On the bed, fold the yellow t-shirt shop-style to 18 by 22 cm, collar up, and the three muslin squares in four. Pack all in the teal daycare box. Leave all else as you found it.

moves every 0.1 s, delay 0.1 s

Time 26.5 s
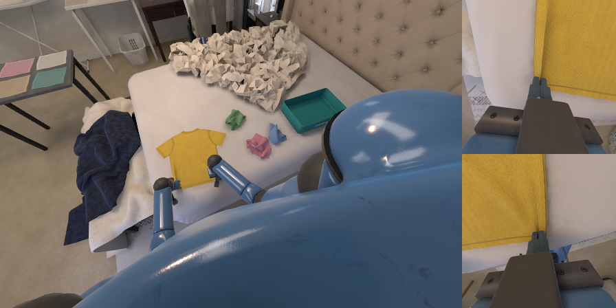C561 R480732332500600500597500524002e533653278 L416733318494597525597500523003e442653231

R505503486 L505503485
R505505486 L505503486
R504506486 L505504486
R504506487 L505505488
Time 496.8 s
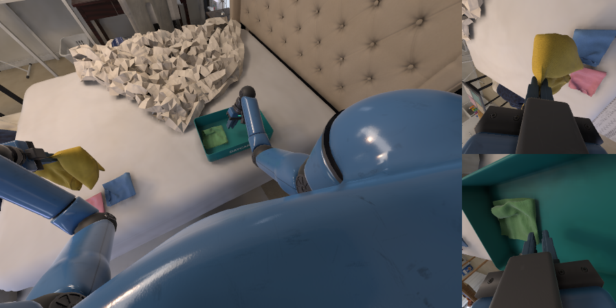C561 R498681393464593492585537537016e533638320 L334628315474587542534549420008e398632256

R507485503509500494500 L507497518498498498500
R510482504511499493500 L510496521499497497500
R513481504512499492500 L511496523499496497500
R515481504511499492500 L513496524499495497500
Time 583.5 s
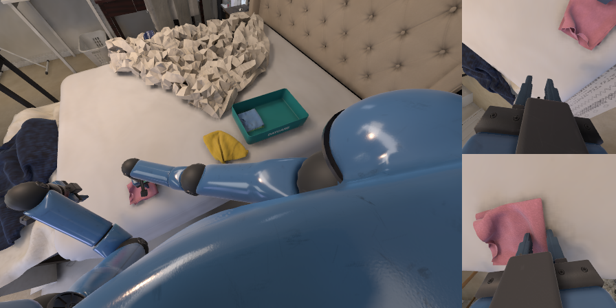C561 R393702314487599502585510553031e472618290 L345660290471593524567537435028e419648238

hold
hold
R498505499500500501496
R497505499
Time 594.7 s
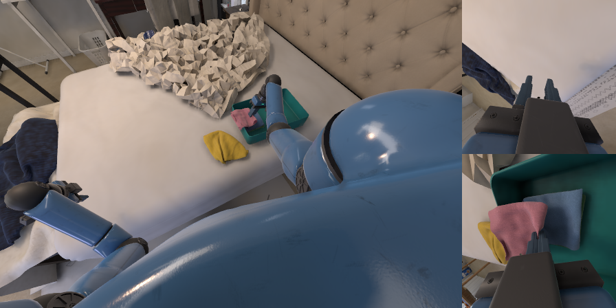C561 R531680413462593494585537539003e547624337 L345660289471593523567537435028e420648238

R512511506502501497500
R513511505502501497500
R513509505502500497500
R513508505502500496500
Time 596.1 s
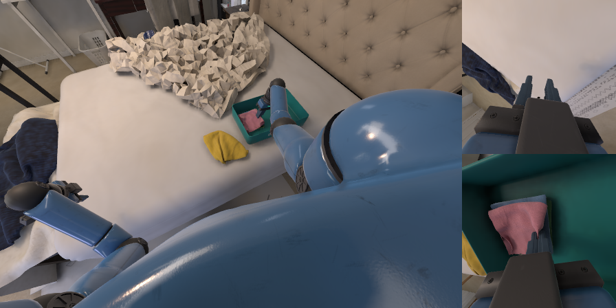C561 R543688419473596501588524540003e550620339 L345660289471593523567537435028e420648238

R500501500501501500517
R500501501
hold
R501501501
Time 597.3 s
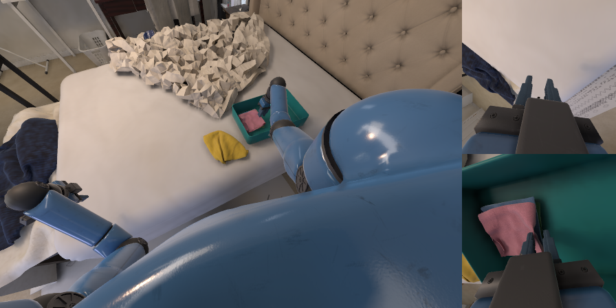C561 R549686421483598506591514539020e550622338 L345660289471593523567537435028e420648238

R506479504502500495508
R500474500501500496500
R493470497501500498504
R487471494
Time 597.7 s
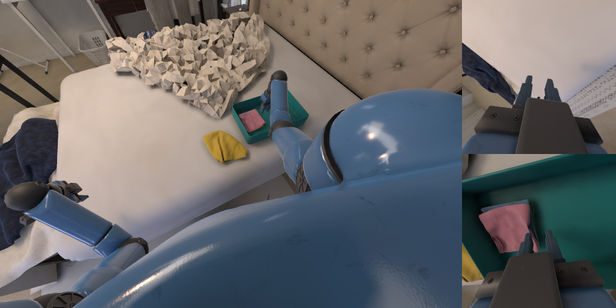C561 R551677422490599509592506539028e549622337 L345660289471593523567537435028e419648238

R484475493
R489486496
hold
hold
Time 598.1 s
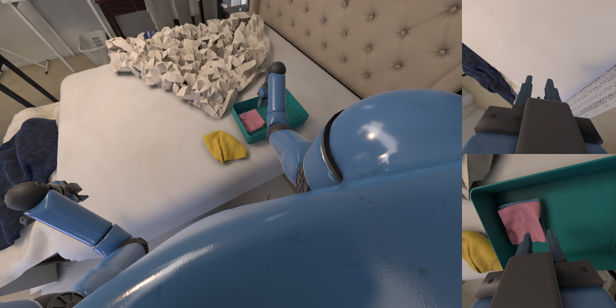C561 R546666420491599510592505539032e546625336 L346660290471593523567537435028e420648238

hold
B499500500
B491500500
R500500499 B476500501
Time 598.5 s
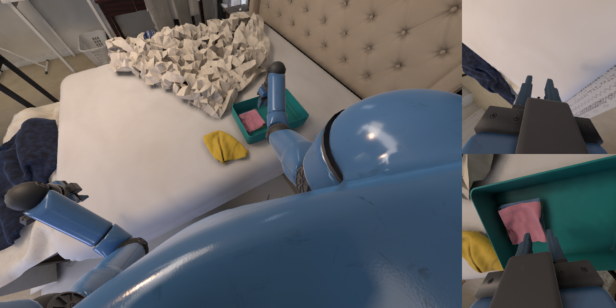C561 R546667420490599509592505539032e546624336 L345660289471593523567537435028e420648238

B461500502
B451500502
B447500501
B451500501
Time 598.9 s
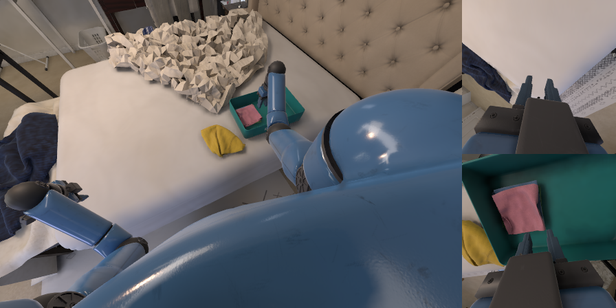C562 R546667420490599509592505539032e547624335 L346660289471593523567537435028e420648237

B463500501
B479500501
hold
R498505504
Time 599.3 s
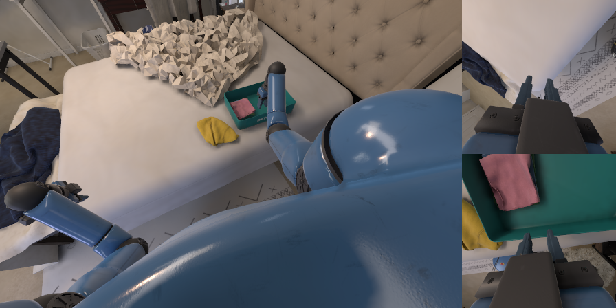C561 R545666421490599510592505539032e545625338 L345659290471593524566538435028e419649240

hold
hold
hold
hold
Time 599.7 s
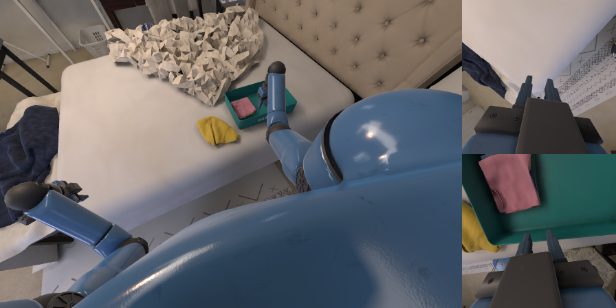C562 R546667419490599509592505539032e547624335 L346660289471593523567537435028e420648237

hold
hold
hold
hold
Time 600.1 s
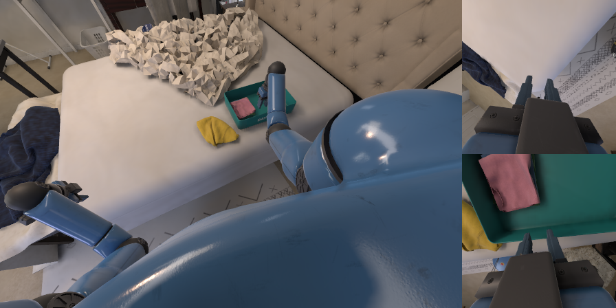C561 R546666420490599510592505539032e546624336 L345660290471593524567537435028e420648238

R500499497501499500500 L505501502501500500500
R499498495503497500500 L512501505502501500500
R497497492505494500500 L521502511503502499500
R496495489506492500503 L528503516505503499503
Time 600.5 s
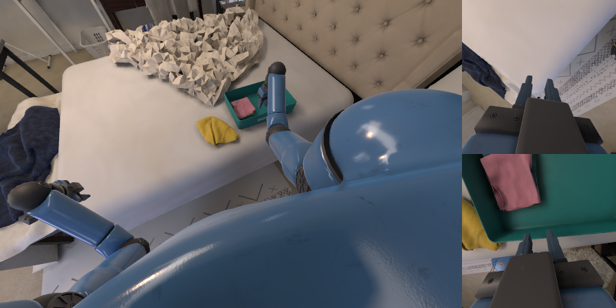C561 R546666419490599511591504541032e546626334 L348660291471592525566538435028e421649238

R495495486507491501500 L534504518506503499500
R494495484508490501500 L538504519506503499505
R494496483508490500500 L539504521506503499500
R493497484508490500500 L538505521507503498507
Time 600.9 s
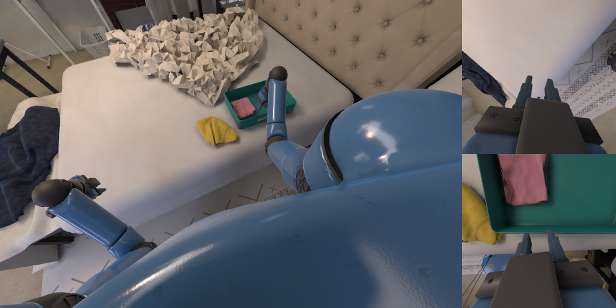C561 R543663413487597520585500553035e546634326 L362661298474591533564542436028e430651234

R492498485508489501500 L538506521507504498500
R492498485508489501500 L538506520506504499500
R492499485508490500503 L538506520506503499500
R490500486508490500500 L538505520506503499500
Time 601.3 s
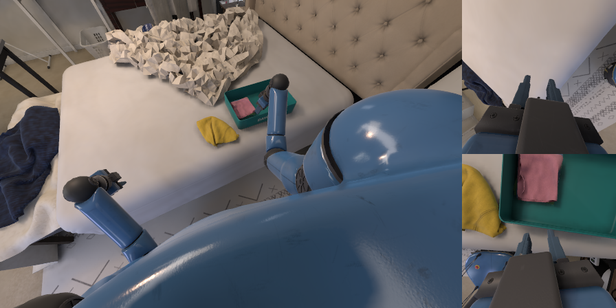C561 R540661406483594530575493565035e545641316 L379663307477587543562547437035e438653230

R489501486508490500500 L538506520506503499500
R489501486508490501500 L538506520506503498503
R489502486507490501500 L539507520506503498500
R488503486507490500500 L539507521506503499500
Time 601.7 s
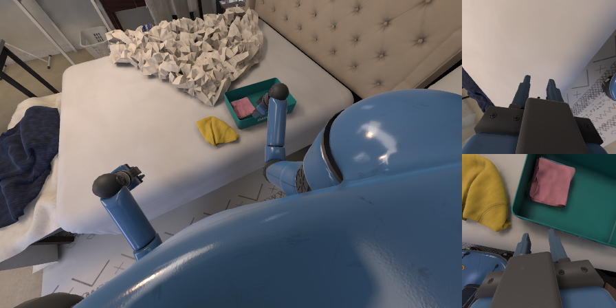C561 R535661400478589539565484575038e544646306 L396665316481584551560552439035e443654224

R488504486508490500500 L539508521506503499500
R488505486508491501500 L539508520505503499500
R487506485507491501500 L540508520505503499500
R487507485507490501500 L540509520505503498500
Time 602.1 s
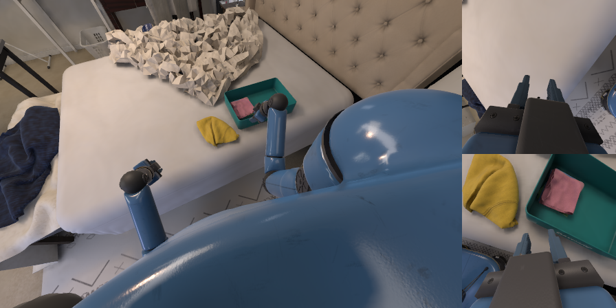C561 R530662394471585545553475581038e543650296 L413668325484579559558556441038e445654221

R487509485508490500500 L539509520505503498500
R487509485508491500500 L538510520506503499500
R486509485508490501500 L538510520506503499500
R486510485508490501500 L537510519505503499500
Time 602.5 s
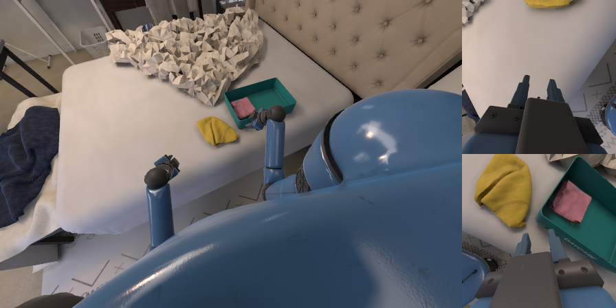C561 R524665387464579550541465584038e542652284 L431672334488575566557559443038e445654220

R487511485508490500500 L536510519505503499500
R487511485508490500500 L535511519505503499500
R487512486508490501500 L534512519505503499500
R486514486508489501500 L533512518505503499500
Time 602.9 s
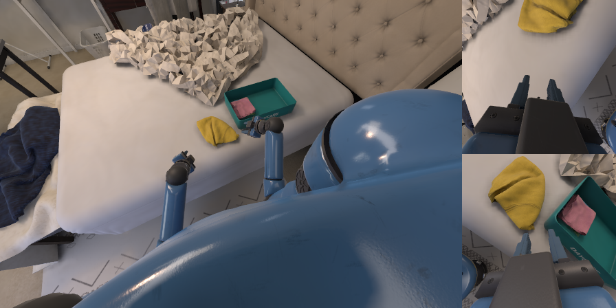C561 R518670380456573553528455585038e542654273 L447676343491569571555563445038e445654223

R485517487509489500500 L532513518505503499500
R483520488509489500500 L531515517505503499500
R482524488509488501500 L530516517505503499500
R481526489509488501500 L528516516505502499500
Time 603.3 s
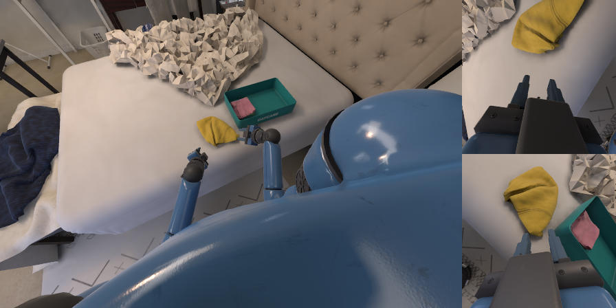C561 R511676375447565554514444582038e542654264 L461681351495564577554566448038e447653228

R482526491509489501500 L525515515505502499500
R485523493508491500500 L521514513504502499500
R489518494505493500500 L516511509502502499500
R493512496503495500500 L510507505501501499500
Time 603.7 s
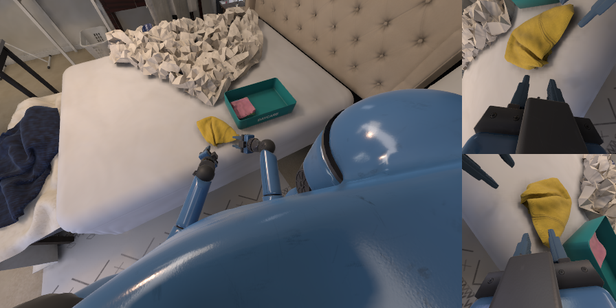C561 R504687371437558552502434575038e542653260 L473688357498558581553569451038e449653233

R497506498502498500500 L505503503
R499502499 L501502501
hold
hold
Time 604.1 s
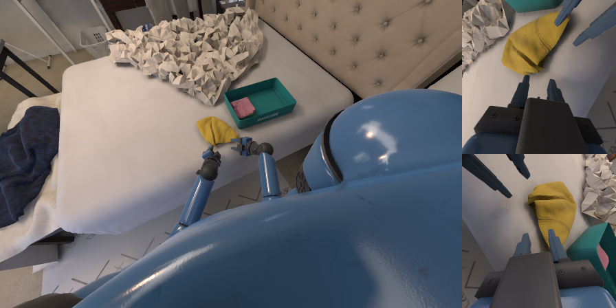C561 R502690369435556551498432573038e542653260 L475689359500558582553569451038e450652235

R500501501
hold
hold
L499501500
hold
